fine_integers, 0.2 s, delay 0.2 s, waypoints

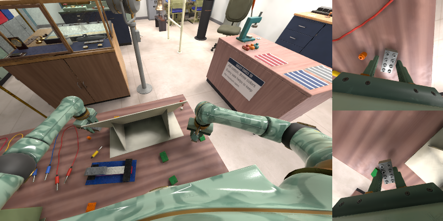R 347 -233 55, 0 0 -100, 52 86 1, 30. L 548 329 20, -1 0 -100, 92 -40 -1, 49. Base. Camera 124 -17 614, 60 -14 -79, -23 -97 0
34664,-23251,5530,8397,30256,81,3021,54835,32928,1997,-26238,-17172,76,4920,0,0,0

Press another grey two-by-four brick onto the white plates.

34676,-23252,5525,8398,30257,80,57,54870,32926,1960,-26311,-17062,47,4920,2,-2,-1
